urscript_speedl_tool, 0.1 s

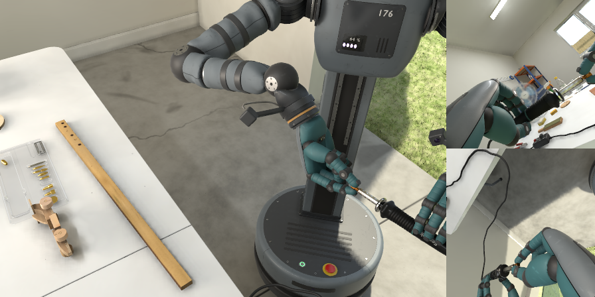R 215 561 533, 63 -1 -77, 0 100 -2, 0, tips 16 39 125, 17 56 126, 6 45 64, -10 43 57, -22 41 52. L 303 553 431, -58 57 -58, 46 82 35, 15, tips 15 -30 124, 21 -60 125, 4 -60 125, -12 -59 122, -28 -57 109. Camera 771, 0 67 74, 100 0 0

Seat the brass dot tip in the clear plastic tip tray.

speedl(in_tool([0.000, 0.000, 0.000, -0.05, 0.05, -0.50]), a=5) # right
rq_move(255) # right
set_thumb([0.000, 0.000, 0.000]) # right
set_index([0.000, 0.000, 0.000]) # right
set_middle([0.000, 0.000, 0.000]) # right
set_ring([0.000, 0.000, 0.000]) # right
set_little([0.000, 0.000, 0.000]) # right
speedl(in_tool([0.000, 0.000, 0.000, 0.00, 0.00, 0.00]), a=5) # left
rq_move(253) # left
set_thumb([0.000, 0.000, 0.000]) # left
set_index([0.000, 0.000, 0.000]) # left
set_middle([0.000, 0.000, 0.000]) # left
set_ring([0.000, 0.000, 0.000]) # left
set_little([0.000, 0.000, 0.000]) # left
